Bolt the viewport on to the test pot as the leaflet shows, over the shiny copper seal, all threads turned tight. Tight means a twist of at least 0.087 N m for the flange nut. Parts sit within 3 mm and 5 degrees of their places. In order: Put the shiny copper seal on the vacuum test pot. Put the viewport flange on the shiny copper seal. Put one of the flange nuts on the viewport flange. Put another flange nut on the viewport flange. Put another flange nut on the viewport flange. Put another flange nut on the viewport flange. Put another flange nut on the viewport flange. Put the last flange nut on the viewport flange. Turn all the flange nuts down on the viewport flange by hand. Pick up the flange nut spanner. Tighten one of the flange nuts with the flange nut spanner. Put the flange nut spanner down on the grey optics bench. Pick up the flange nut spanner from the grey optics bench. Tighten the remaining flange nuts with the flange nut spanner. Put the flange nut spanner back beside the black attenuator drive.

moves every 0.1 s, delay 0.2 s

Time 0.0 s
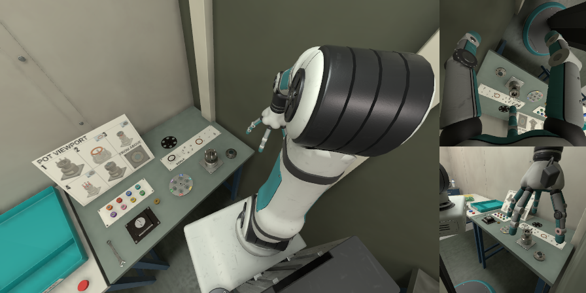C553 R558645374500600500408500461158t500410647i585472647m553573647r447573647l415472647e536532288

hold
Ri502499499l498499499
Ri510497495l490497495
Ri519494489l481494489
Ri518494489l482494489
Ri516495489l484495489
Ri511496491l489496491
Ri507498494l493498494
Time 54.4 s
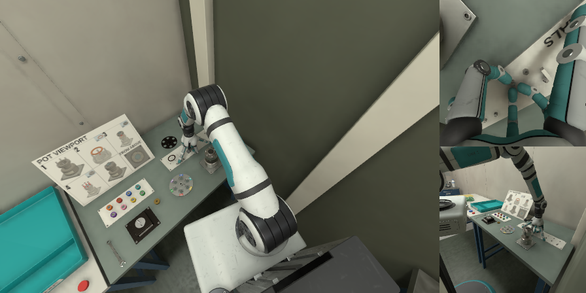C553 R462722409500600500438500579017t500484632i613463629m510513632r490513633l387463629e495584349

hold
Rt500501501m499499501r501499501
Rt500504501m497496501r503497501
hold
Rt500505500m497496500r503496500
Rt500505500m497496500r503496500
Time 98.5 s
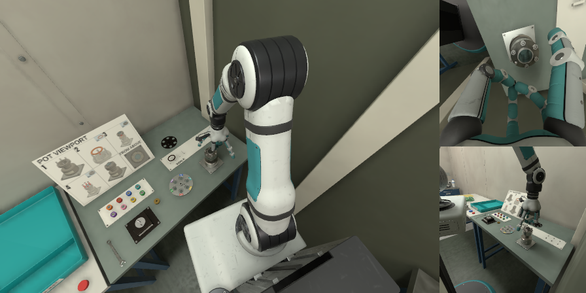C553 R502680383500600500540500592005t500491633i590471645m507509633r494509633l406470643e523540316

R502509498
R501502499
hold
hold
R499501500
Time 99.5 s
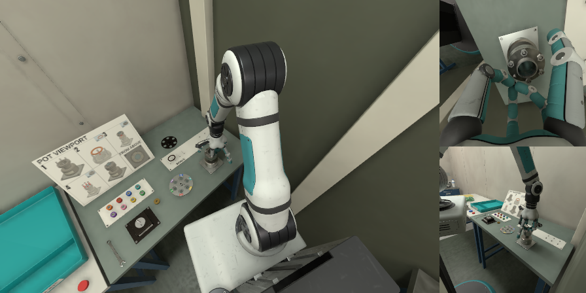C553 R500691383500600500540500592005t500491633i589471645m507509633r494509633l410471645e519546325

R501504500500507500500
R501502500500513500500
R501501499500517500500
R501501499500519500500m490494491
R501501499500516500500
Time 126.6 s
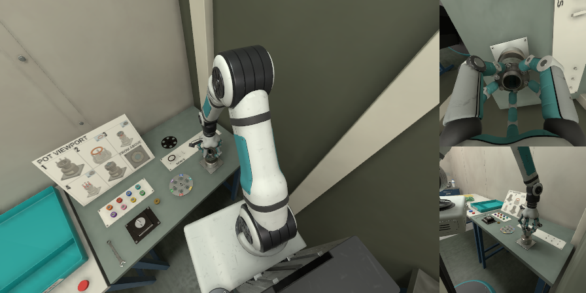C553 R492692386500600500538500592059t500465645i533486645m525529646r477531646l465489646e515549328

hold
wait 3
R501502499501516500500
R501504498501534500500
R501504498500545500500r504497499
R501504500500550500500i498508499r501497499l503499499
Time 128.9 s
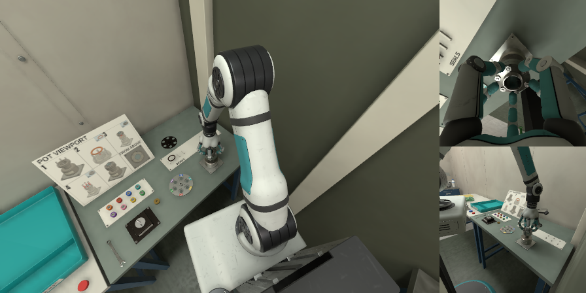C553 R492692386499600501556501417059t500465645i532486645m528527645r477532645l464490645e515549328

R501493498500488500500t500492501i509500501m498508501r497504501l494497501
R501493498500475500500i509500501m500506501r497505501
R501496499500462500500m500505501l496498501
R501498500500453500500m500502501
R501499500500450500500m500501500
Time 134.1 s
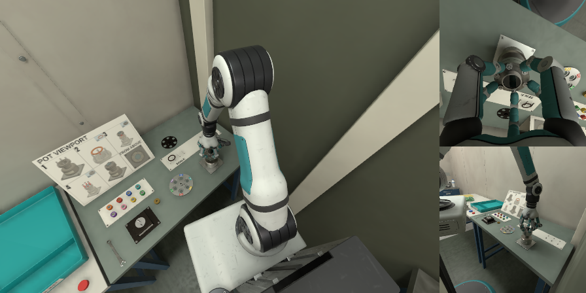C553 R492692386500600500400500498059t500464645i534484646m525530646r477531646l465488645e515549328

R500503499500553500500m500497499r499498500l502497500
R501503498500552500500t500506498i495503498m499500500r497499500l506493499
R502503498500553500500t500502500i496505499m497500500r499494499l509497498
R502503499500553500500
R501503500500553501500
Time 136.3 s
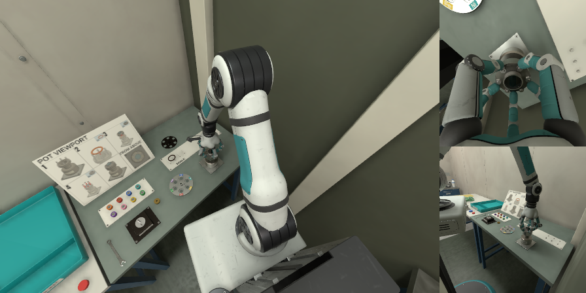C553 R492692386501600500584499553057t500461646i533486645m522528645r480531645l462496645e515549329

R500504499500553500500i496503499
R501504498500553500500i497505499m492500499
R503504498500554500500t500503499i498508499r500495499l504499499
R502504498500554500500i496509499m498496499r496495500l505495500
R500504500501550500500i497504499m500498500r496498501l508490500
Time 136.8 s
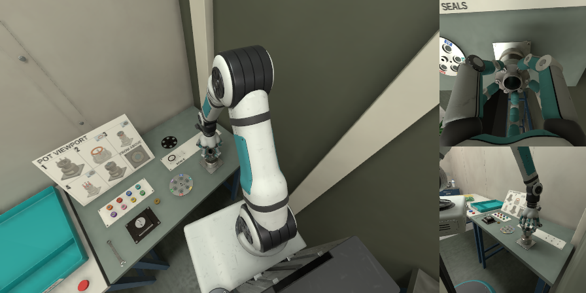C553 R492692386500600500595500469060t500461646i534483646m524529646r482534645l463493645e515549328

R500504500500532500500t500501500m497499499r498493499l509498498
Rt500499500i497503499l506501499
R501504498500503500500
hold
hold
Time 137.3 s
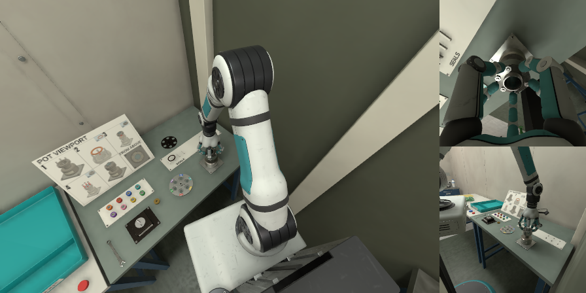C553 R492692386500600500556500417058t500465645i532487645m528526645r478532646l464490645e515549328

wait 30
R501503497m494499499
R501499497t500499501i499503500m493501500r502495499l504499500
R501495497500499500500t500496501i504502501m496504501r499499500l499498501
R501493497500488500500t500493502i508501501m498508502r497503501l495497501
R501493498500475500500t500493501i509499501m499509501r496505501l493498501
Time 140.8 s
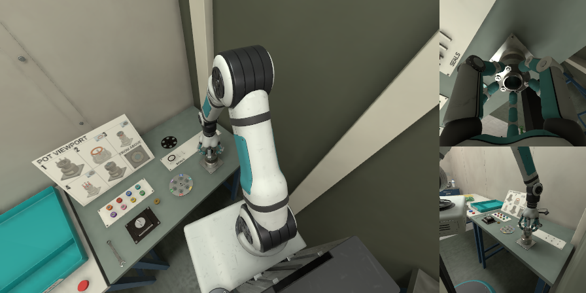C553 R492692386500600500556500417059t500464645i532486645m528526645r478532646l465490646e515549328

R501496499500462500500
R501498500500453500500l497499500
R501499500500450500500
R501499500500449500500i501500500
R501500500500449500500
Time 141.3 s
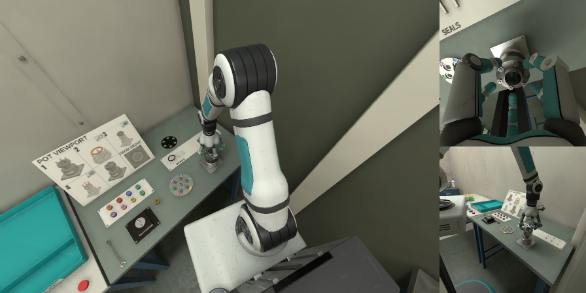C553 R492690385500600500594500467071t500456647i541486646m526535646r474535646l459487647e516547326

R501500499500449500500
R501499499500449500500
R501499500500449500500
R502499500500448500500
R502500499500448500500
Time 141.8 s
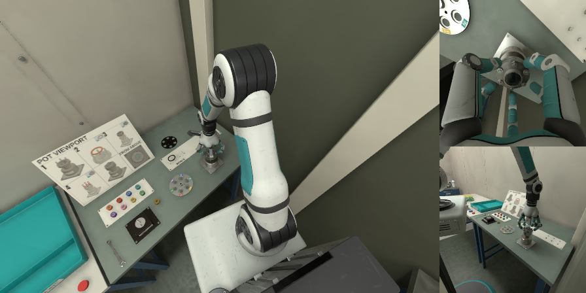C553 R492690385500600501586499551072t500456647i542486646m526535646r474535646l458487646e516547326

R501499499500449500500
R501499499500449500500
R501499500500449500500
R501500500499449500500
R501500499499449500500
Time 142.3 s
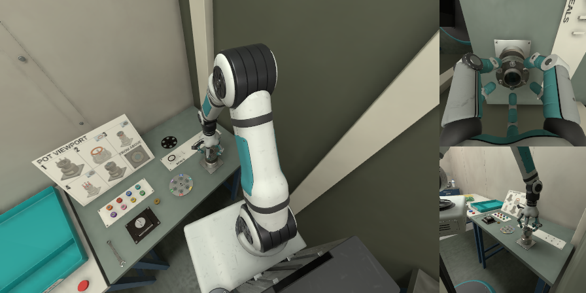C553 R492690385500600501505499600072t500456647i542486646m526535646r474535646l458486646e516547326

R501499499500449500500
R501499499501449500500
R501499500500449500500
R501499500500449500500
R501499500500448500500
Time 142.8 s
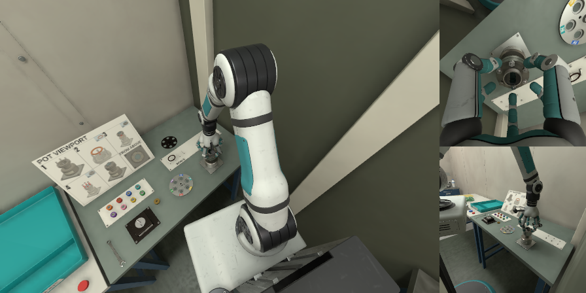C553 R492690385500600501415500553072t500456647i542486646m526535646r474535646l458486646e516547326

R501499499500448500500
R501499499500449500500
R501500499500449500500
R501500499500449500500
R501499499500449500500
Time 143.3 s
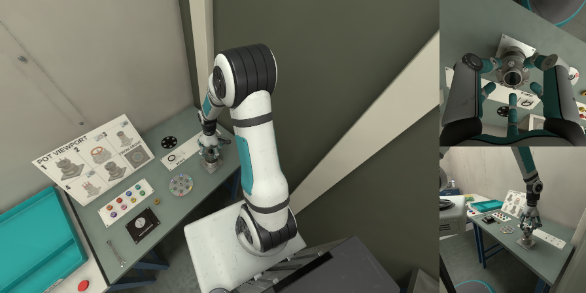C553 R492690386500600500405500468072t500456647i542486646m526535646r474535646l458486646e516547326

R501499500500449500500
R502499500500449500500
R502500499500452500500
R501502499500457500500
R501505499500472501500
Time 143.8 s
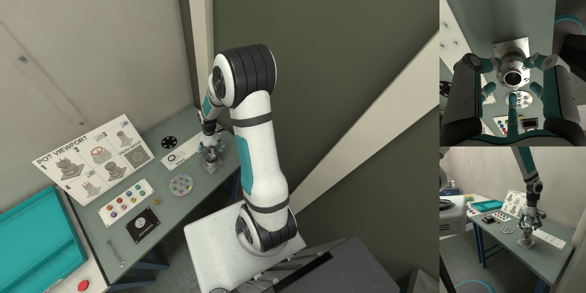C553 R492690386500600500482500402072t500456647i542486646m526535646r474535646l458486646e516547326

R501507500500489501500
R501506499
R501502499501500500500
hold
R501499499500500500500
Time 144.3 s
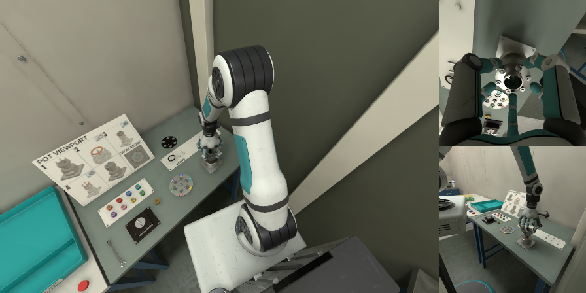C553 R492693386500600500516500401072t500456647i542486646m526535646r474535646l458486646e515549328

hold
Rt500501500
R501500500t500504500i496501500m498497500r502497500l504501500
R502500500500501500500t500505500m497496500r503496500
R502500500500516500500t500505500i496501500l504501500
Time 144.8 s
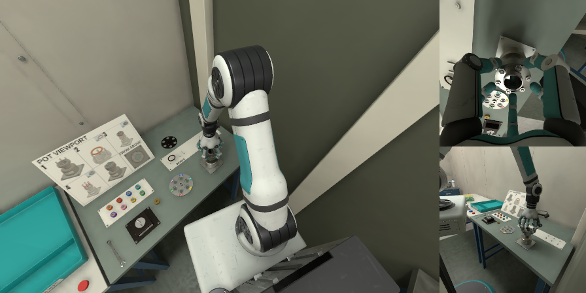C553 R492693385500600500516500401072t500456647i542486646m526535646r474535646l458486646e515549328

R501500499500536500500t500499500i500501500m500501500r500501500l501500500
R501500499500548500500t500503499i496502499m497497499r502495499l506501499
R501500499500551500500t500506498i493503498m494494498r504491497l508502498
R501500500500552500500
R501500500500552500500m494494498
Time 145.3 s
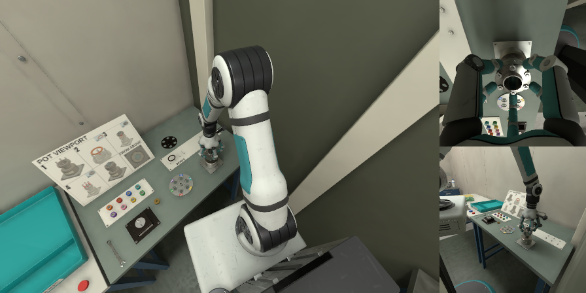C553 R492693386500600500471500404067t500459647i539487647m525534646r476534647l461487647e515549328

R501501499500552500500i493506498r502494499
R501502499500552500500i494505498m494497499r500496500l505499499
R501503499500552500500i498504500m496500500r498495500l508497498
R502503500500552500500i497503500m496499500r502493499l506501499
R501503500500553500500m493499499l503501499
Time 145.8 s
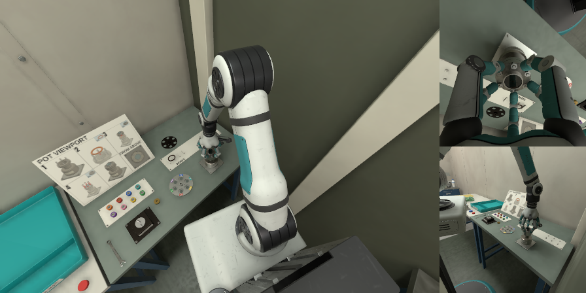C553 R492692386500600500405500470059t500464645i535487645m524528645r479534646l463489646e515549329

R500504500500553500500m495495499r501499500l501501500
R500504499500553500500i493507498m500498500r499498500l501497500
R501503498500552500500i496503498r496498500l504494499
R502504498500552500500i497505499m496500499r500494498l508497498
R502503499500553500500r503494498l505501499
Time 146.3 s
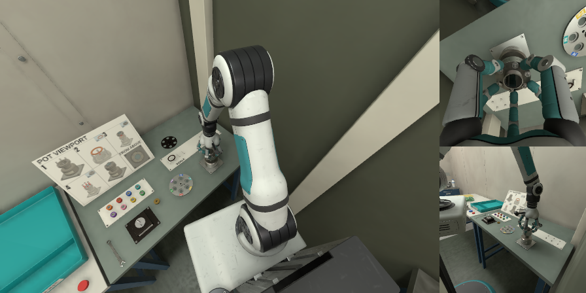C553 R492692386500600500422500562058t500463646i535485645m524527645r480532646l461492646e515549328

R501503500500553500500r503497499
R500503501500553500500i496508499m498497499r500497500l501500500
R500504500500553500500i495503499m501498500r498498501l503494500
R501503498500552500500t500505499i497502500m498500501r496497501l509492499
R501503498500552500500t500501500i498503499m495500499r501493498l508500498
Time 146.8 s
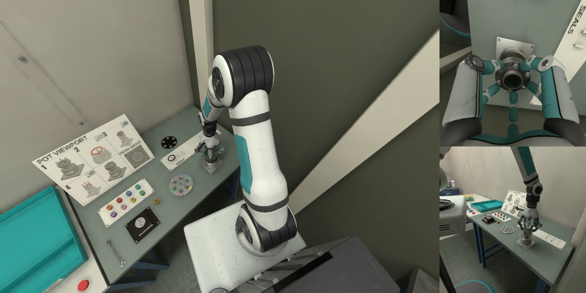C553 R492692386500600500508500600057t500462646i535486645m522528645r481531645l461494646e515549328

R501503499500553499500i499506499r504496498l504501499
R501504501500553499500i498509499m495494497r502498499l499502500
R502504501500553500500t500504499i495506499m500497500r500499500l502496501
R501503500500553500500t500505499i497501500m502499501r497499501l507492500
R500503498500552500500t500501500i498501500m497501500r498494499l509498498
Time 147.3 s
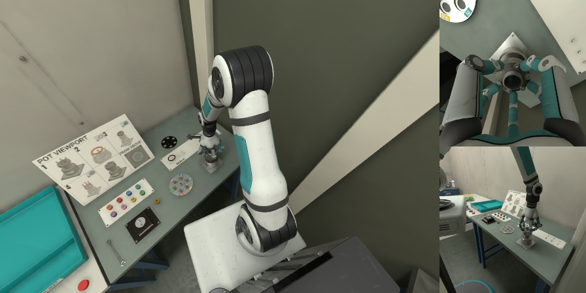C553 R492692386500600500587500549057t500462646i534488645m522528644r481531645l462494645e515549329

R500503497500552500500i499505500m494500499r499490499l504502499
R503504498500553499500t500501500i500508500r504495499l500502501
R503504499500553499500t500503499i497508499m493495498l500498501
R501503499500548500500i497503499m497497499r502497499l504496500
R500503499500528500500i498501500m498499500r497493500l510498498
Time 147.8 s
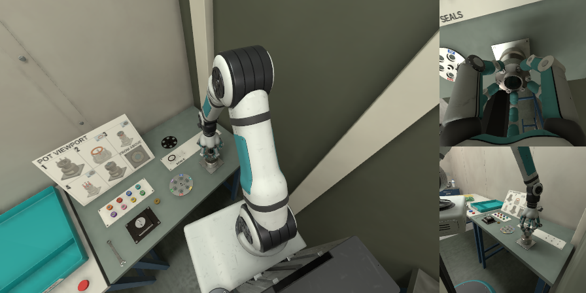C553 R492692386500600500585500447057t500463646i534488645m522528645r482532645l460493646e515549329

R500503499500509500500r495491499
hold
R500499499500500500500
hold
hold
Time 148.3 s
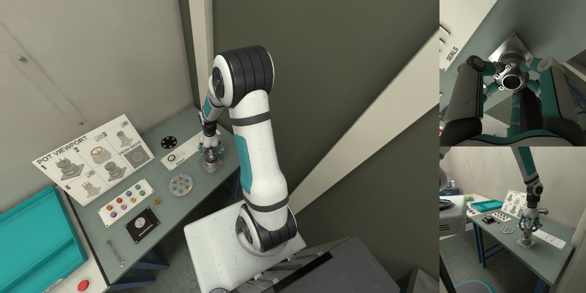C553 R492692386500600499562500422058t500465645i533487645m525526645r483536645l463490646e515549329

Rt500503500i496503499m495498499r503494500l504501499
hold
Rt500502500
Ri497502499r503495499
R500500499501496501500t500497501i500501500m497500500r501497500l498499501
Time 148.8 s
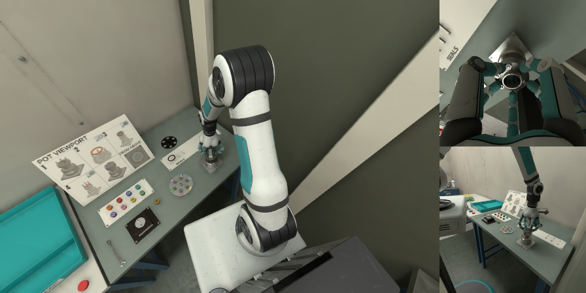C553 R492691386500600499562499421054t500468645i532488645m523527645r479530645l470490645e515549328

R499497498502491501500t500493502i505500501m500505501r498502501l493497502
R500496498501475500500t500489502i509498502m503507502r496505501l489496502
R500497499501458500500i509497501m504507501r495506501l490497501
R501498500500450501500t500495500
R501499499500449500500i503499500r498502500
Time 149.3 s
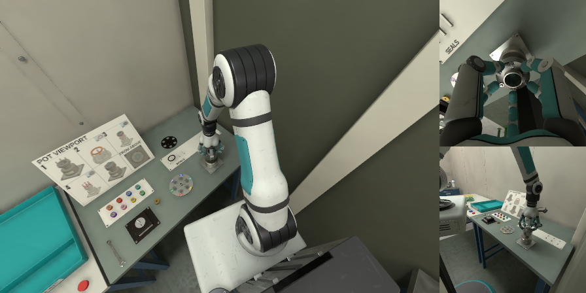C553 R492690385500600500581500441065t500459647i538488647m524532647r477532647l463488646e516548327

R502500499500448500500
R501499499500448500500
R501499500500448500500
R501499500500448501500
R501500500500448501500
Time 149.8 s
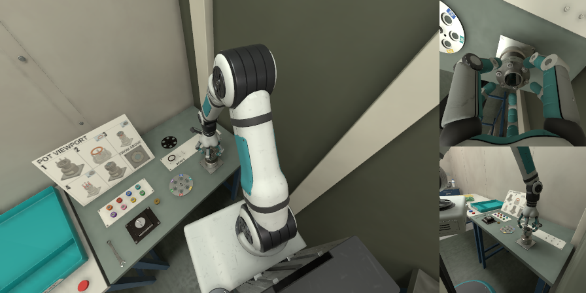C553 R492690385500600500597500525072t500456647i542486647m526536647r474535647l458487646e516548326

R501499499500448500500
R501499499500448500500
R501499499500448500500
R502500500501448500500
R501500500500448500500
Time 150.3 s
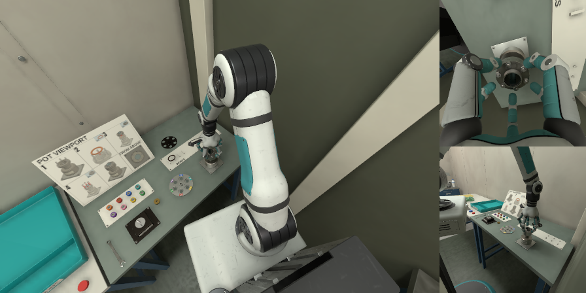C553 R492690385500600500532500595072t500456647i542486647m526536647r474535647l458487646e516548326

R501499499500448500500
R501499499500448500500
R501499499500448500500
R501499500500448500500
R501499500500448500500
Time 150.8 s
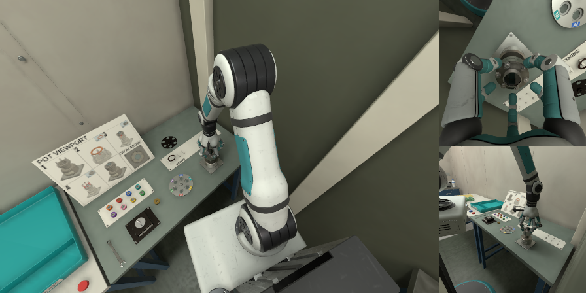C553 R492690385500600500438500579072t500456647i542486647m526536647r474535647l458487646e516548326

R501499499500448500500
R501500499501448500500
R501500499501448500500
R501499499500448500500
R502499500500448500500
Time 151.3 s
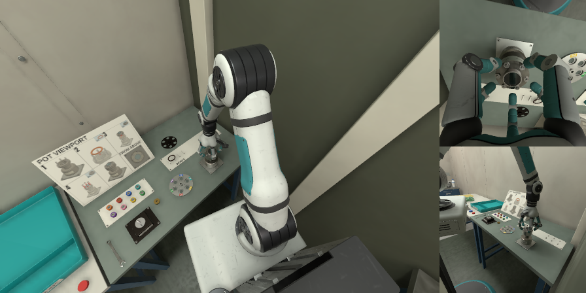C553 R492691385500600500400500492072t500456647i542486647m526536647r474535647l458487646e516548326

R502499500500448500500
R501499499500448500500
R501499499500448500500
R501500499500451500500
R501502500500456500500
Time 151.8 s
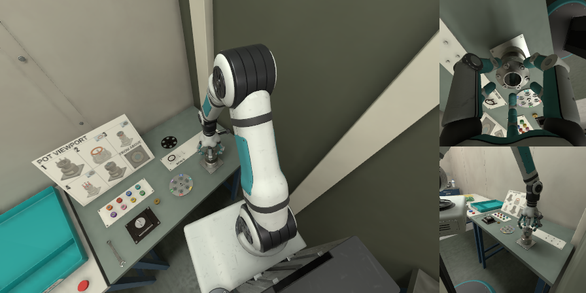C553 R492690385500600500461500408072t500456647i542486647m526536647r474535647l458487646e516548327

R501504500500469500500
R501507499500486501500
R501507499
hold
hold
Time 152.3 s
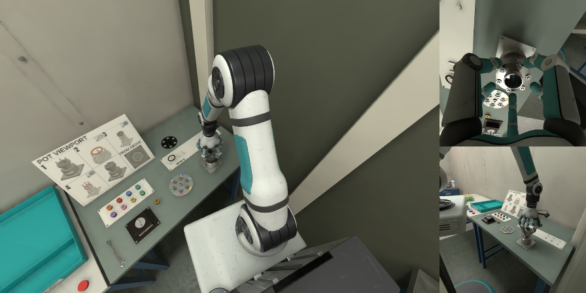C553 R492693385500600500517500401072t500456647i542486647m526536647r474535647l458487646e515549328

Rr501500500
R502498499501500499500t500504500i496501500m497497500r503497500l503501500
R502498499501504499500t500505500i495502500m497496500r503496500l505501500
R501498499500522500500t500505500m497496500r503496500
R501499500500541500500t500500499i500501500m499499500r500499500l501500500
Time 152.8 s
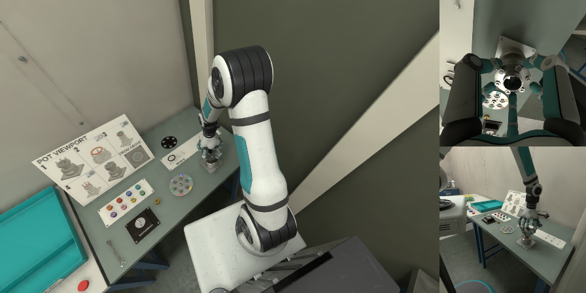C553 R492693385500600501516501401068t500458647i540487647m525535647r475534647l459487646e515549328

R501500500500550500500t500504499i495502499m497496499r503495499l505501499
R501500500500551500500t500506498i492503497m494494497r504491497l508502497
R501500499500552500500l508502498
R501500499500552500500i493505498
R501501499500552500500m496496499r502494499l503500500
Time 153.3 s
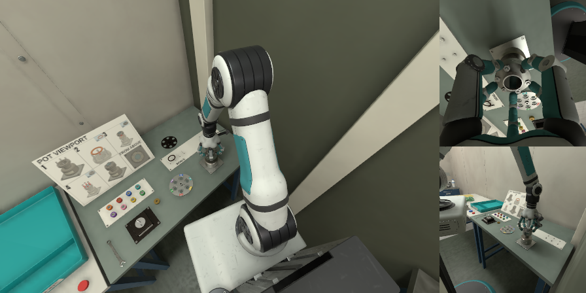C553 R492693386501600500440501420063t500461646i538485647m524532646r478533646l463489646e515549328

R502502499500552500500i496502499m497499500r499497500l505496499
R502503499501552500500i497505499r496494500l508493498
R503503500501553500500i496503499m496498499r500493498l507500498
R502503500500553500500
R500503499500553501500i497509499m498495499r502497499l501502500
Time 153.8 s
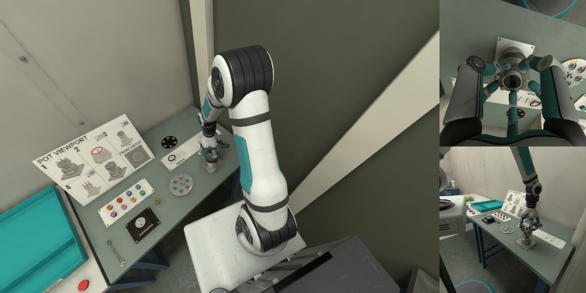C553 R492692386500600501400500504058t500464645i534483645m524531646r478529645l466487645e515549328

R499503499500553500500i498511499m496497499l503495500
R501503498500552500500t500504499i496504499m499499500r498496500l507494499
R502503498500552500500t500501500m495499499r500494499l506500499
R503503499500553501500
R502503500501553501500
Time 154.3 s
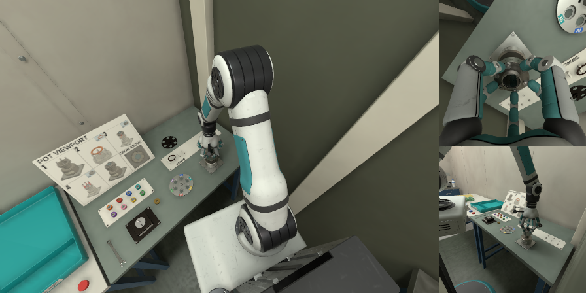C553 R492692386501600501447500585058t500465645i535486645m526529646r479532646l464487645e515549328

R501503500500553500500m497498499r501496499l502498499
R500503499500552500500t500506499i498502500r499498500l505494500
R501503497500552500500t500502500i496503499m498499500r499495500l507497499
R502503496500553500500i498503499m495500500l505503499
R502503498500553501500i497506499m495497499l504502499
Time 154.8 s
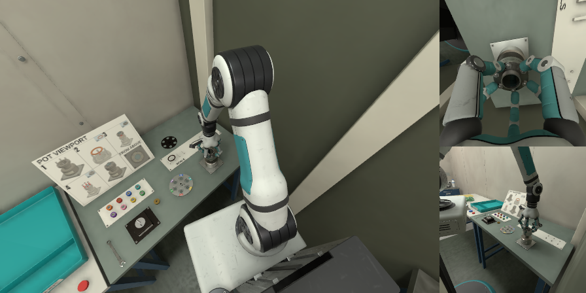C553 R492692386500600501541499591058t500464645i534486645m524528645r481534646l463488646e515549328

R502503501500553500500t500503499m498497499r501495499l502500500
R502503500500553500500i496503499m499498499l505494499
R500503499501552500500t500503499i495502499r497495499l508493499
R500503498500552500500i497502500m496499500r499493499l507500499
R500503498500553501500t500501500i498505499m495498499l504502499
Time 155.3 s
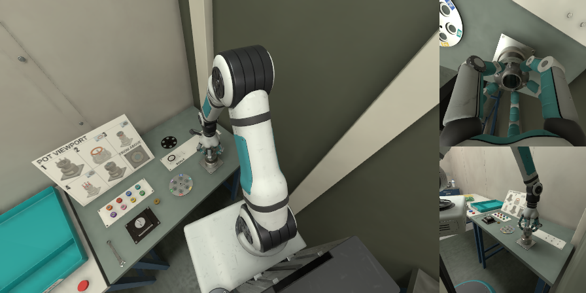C553 R492692386500600501599500516057t500465645i533487645m524528645r483534646l463489646e515549328

R502503499500553500500i498508499m494494498r505497499l500502500
R503504499500553500500m497495498l501495500
R501503500500549500500t500504499i496503499m499497499r501499499l505492500
R500503499500531500500t500501499i497501499m496499499r496492499l508499498
Rm495501500
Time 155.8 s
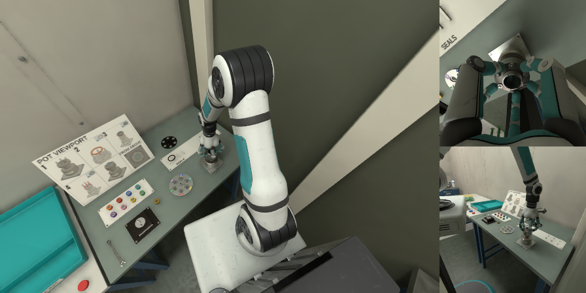C553 R492692386500600500563500422056t500465645i533488645m524526645r486536645l463488646e515549328

R500503498i499505499l504502499
Rr502493499l502502500
Rt500499501r506498499l502500500
Ri497505499l501500500
R501499499l501499500
Rt500501500i498503500r502495499l504501499
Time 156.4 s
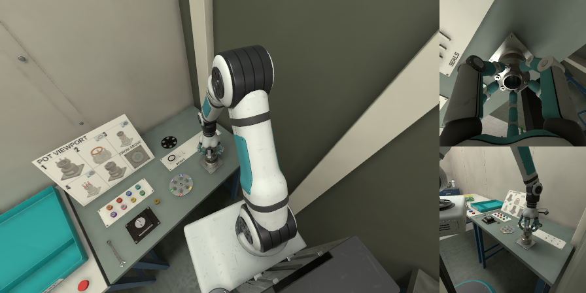C553 R492692386501600500555500416058t500464645i533487645m526528645r480531646l465489645e515549328

Rr501494499
Rt500503499i496503499m494496499r502493499l505502499
R501502499
Rt500502500l502501500
Ri497503499
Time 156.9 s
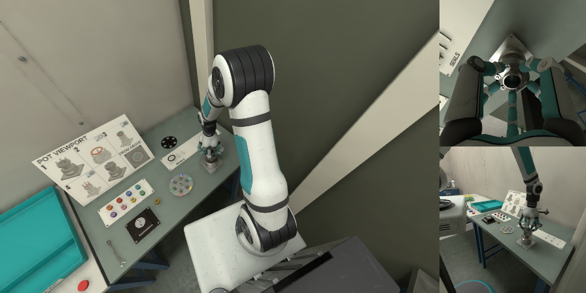C553 R492691386501600500555500416054t500466645i532488645m523528645r479528646l469490644e515548328

R500500498500497501500t500499501i499502500m496498500r503498499l498500501
R500497498500493501500t500494501i504501501m500503500r499503500l493498501
R500496498500479501500t500490501i508499501m503507501r496507501l489496502
R500497498500461501500t500491501i509498501m504507501r495508501l490496502
R501498499500451500500
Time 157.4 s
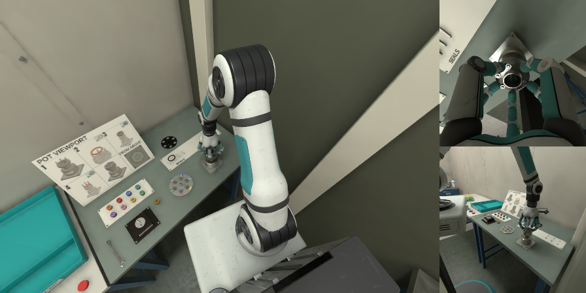C553 R492691385500600500567500426060t500461646i535488646m523531646r478530646l465489646e516548327

R502499499500448500500l497499500
R501499499500448501500
R501499500500448501500
R501499500500448500500
R501500499500448500500
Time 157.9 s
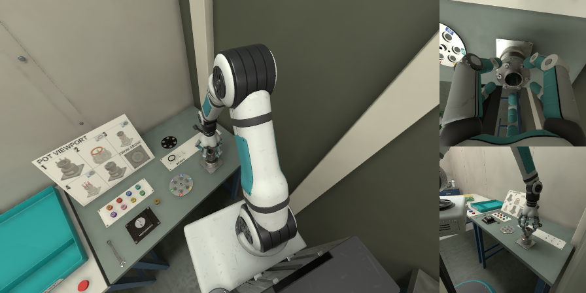C553 R492690385500600500600500503071t500456647i542487646m526535647r474535647l458486647e516547326

R501500499500448500500
R502499500500448500500
R501499500500448500500
R501499500500449501500
R501500499500449501500
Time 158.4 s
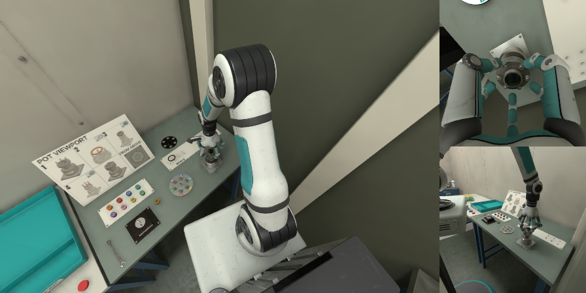C553 R492690385500600500553500585072t500456647i542487646m526535647r474535647l458486647e516548326

R501499499500448500500
R501499499500448500500
R501499500500448500500
R502500500500448500500
R501499499500448500500
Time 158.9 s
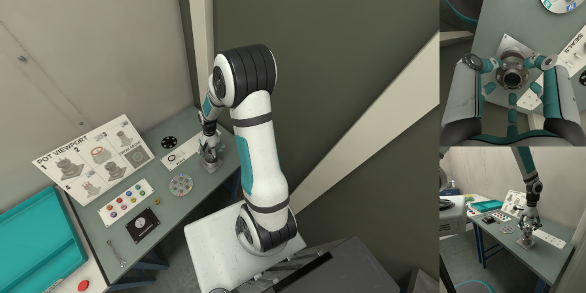C553 R492690385500600500450500586072t500456647i542487646m526535647r474535647l458486647e516548327

R501499499500448500500
R501499499500448500500
R501500499500448500500
R501499500500448501500
R501499500500448501500
